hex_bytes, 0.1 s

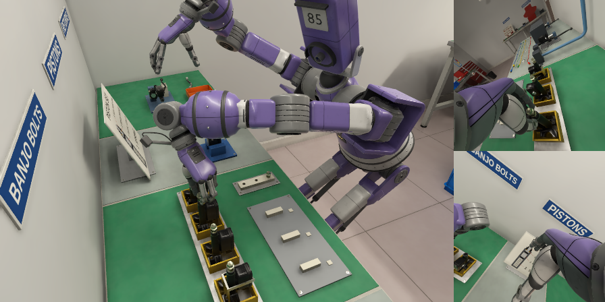R -159 309 844, 0 100 0, -94 0 -35, 96, tips 15 -12 123, 21 106 124, 4 106 125, -13 107 122. L -93 554 557, 0 100 0, -69 0 72, 21, tips 15 -29 124, 23 -65 126, 6 -65 125, -10 -40 66. Base. Camera 1491, -2 59 80, 100 4 0

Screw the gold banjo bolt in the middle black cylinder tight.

800800800800800800000800800800800800800800800800800800800800800800800800800C7F800800800800800800800800800800800800800800800
